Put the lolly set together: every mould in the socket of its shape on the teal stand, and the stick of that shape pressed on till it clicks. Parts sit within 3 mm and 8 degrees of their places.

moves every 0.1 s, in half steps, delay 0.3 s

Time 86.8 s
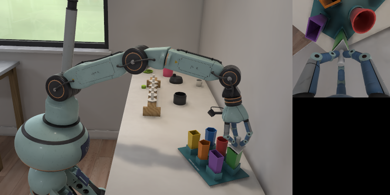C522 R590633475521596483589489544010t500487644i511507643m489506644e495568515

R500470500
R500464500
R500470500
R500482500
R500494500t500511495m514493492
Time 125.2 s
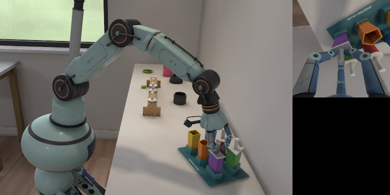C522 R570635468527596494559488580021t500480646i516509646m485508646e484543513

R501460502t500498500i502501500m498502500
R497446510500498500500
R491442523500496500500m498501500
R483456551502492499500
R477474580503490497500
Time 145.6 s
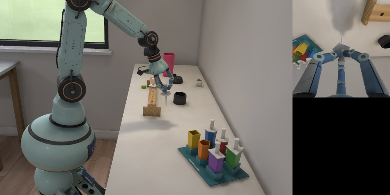C522 R528616566536593501550480584009t500489646i511507645m488507645e435514541

R542494403499516503500
R542494403499516503500
R542494403499518503500
R541494405497518503500
R543494404497518503500
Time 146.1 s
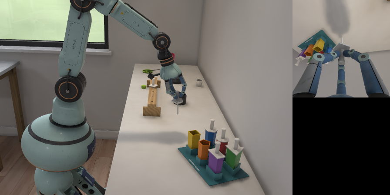C522 R540614539533594496563481576009t500488646i511507645m488507645e442515542

R542496403498518501500
R542498403498516501500
R541498405497516503500
R540504408497516503500
R536508420499514503500
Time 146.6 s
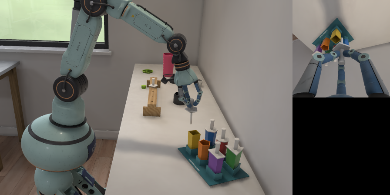C522 R551613512530595491575483564009t500488646i511507645m488507645e455519537

R527514441498512501500
R515518462498508501500
R506512483t500513493i486491492m513492493
Rt500511494i489493493m510494494
hold
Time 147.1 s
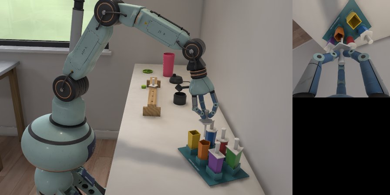C522 R561614489525596487583486554009t500488646i511507645m488507645e469527528

hold
R501516502
R501534502501500504500
R501552502502500506500
R501562502500502504500
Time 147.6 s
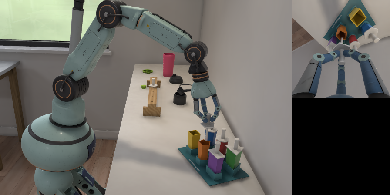C522 R562616487525596486584486553010t500488646i512507645m488507645e471528527

R500556500
R500540500501500502500
R498530501
R500520500
R500516500
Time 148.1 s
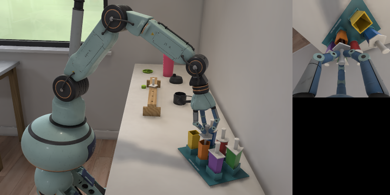C522 R562629488521597486585489552010t500489646i512507645m488507645e476532526

R498518501
R498518501
R500518500t500511494i488492493m511493495
R502518499t500513493i486491492m513491493
R502514499t500514493i485489491m515490492
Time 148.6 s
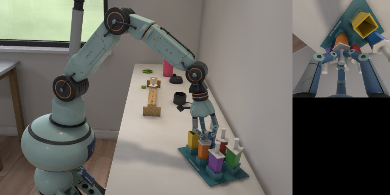C522 R562635488521597486585489552010t500489645i511507645m488508645e478534525

R502504499t500514492i484488490m517490490
R502492499
R502484499
R502480499t500512494i486490492m513492493
R500486500t500510495i489492494m510493495
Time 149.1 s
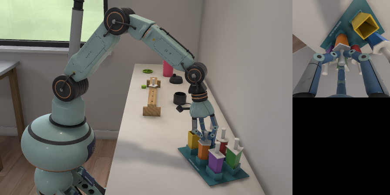C522 R562635488521597486585489552009t500489645i511508645m488508645e478534525

hold
Rm511493494
hold
R500502500
R500508500
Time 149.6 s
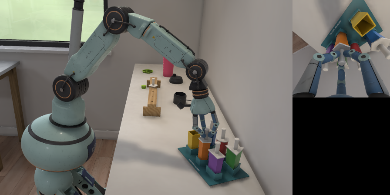C522 R562632488521597486585489552010t500489645i512508645m488508646e477533525

R500516500
R500516500
R500510500t500508496i491494495m509495496
Rt500503499i497498499m503498499
Rt500499500i501500500m499500500
Rt500497500i503501500m497501500
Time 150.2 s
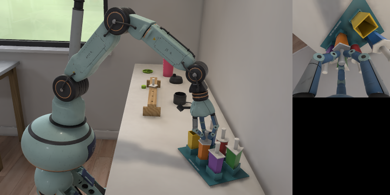C522 R562635488521597486585489552010t500489645i512508645m488508646e478534525

Rt500495500i504502500m496502500
R500502500t500489500i509505500m492505500
Ri507503501m494503500
Rt500494501
R500496500
R500482500
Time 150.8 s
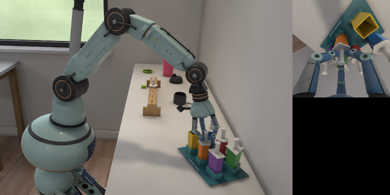C522 R562635488521597486585489552021t500483646i516510646m483510646e478534525

R500464500t500498500i502501500m498501500
R497454508500498500500
R493452522501496497500t500498500
R486460553501490497500
R479472579501484497500
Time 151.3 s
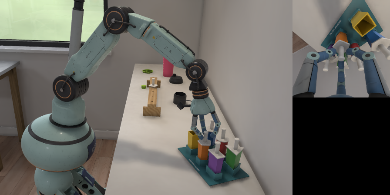C522 R562631488521597486585489552032t500476647i521512647m479512646e477533525

R476484595503480497500
R475492602503478497500
R473498602503478497500
R471502603503480497500
R473504602503480497500
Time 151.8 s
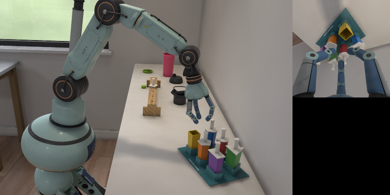C522 R557622504525596490578486561035t500474647i522513647m477513646e467525533

R473504602503478497500
R475504602503478497500
R475504602503480497500
R473504602504480499500
R474504604503478497500
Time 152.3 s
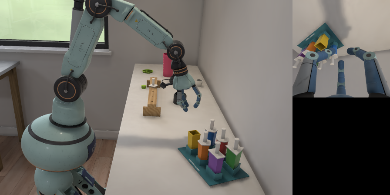C522 R550622533530595497563483576035t500474647i522513647m477513646e456519540

R473506602503478497500
R473506602503478497500
R475504602501478497500
R475504602501480497500
R473506602502480499500
